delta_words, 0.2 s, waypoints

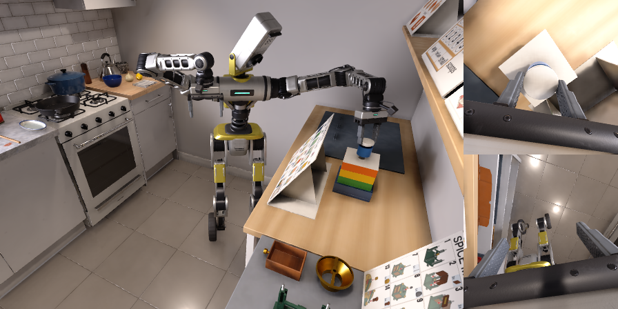R -102 448 1022, 0 100 0, -100 0 -7, 110. L 538 516 928, 4 98 -20, -98 0 -21, 52. Base. Camera 1632, 0 53 85, 100 0 0

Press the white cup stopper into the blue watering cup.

R right 0 L down 5 tipaway 0 close 10 B500500500
